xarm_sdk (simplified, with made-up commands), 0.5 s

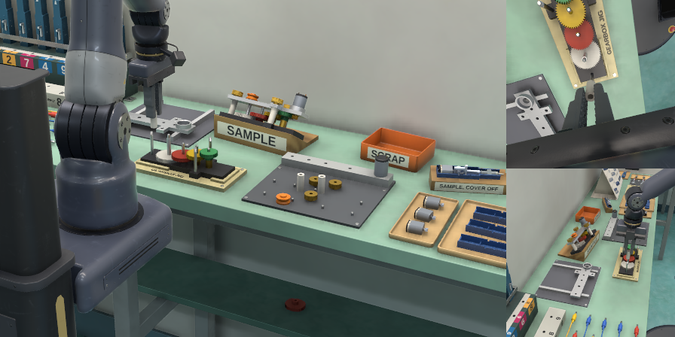R 386 84 121, 0 0 -100, -100 0 0, 13. Base. Camera -1055 -851 782, 82 39 -42, 44 -90 1
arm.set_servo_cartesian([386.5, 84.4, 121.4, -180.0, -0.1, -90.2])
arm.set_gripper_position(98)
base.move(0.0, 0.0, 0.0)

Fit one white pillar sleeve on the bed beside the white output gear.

arm.set_servo_cartesian([386.4, 91.2, 113.6, -180.0, -0.1, -90.2])
arm.set_gripper_position(0)
base.move(0.1, 0.0, 0.0)
